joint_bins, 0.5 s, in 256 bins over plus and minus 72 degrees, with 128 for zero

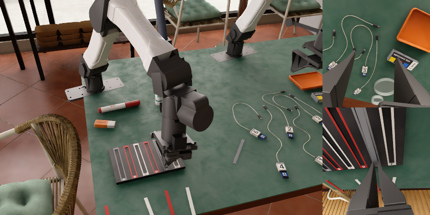R joints 11 36 78 53 101 19, 494 -233 24, 25 -15 -96, 17 98 -11, 7. L joints 0 27 72 83 89 -1, 398 296 119, -4 -3 -100, 2 100 -3, 75. Camera 963 -473 610, -71 34 -62, 43 90 0

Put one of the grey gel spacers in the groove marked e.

129 128 128 127 129 128 75 128 128 128 128 128 128 255
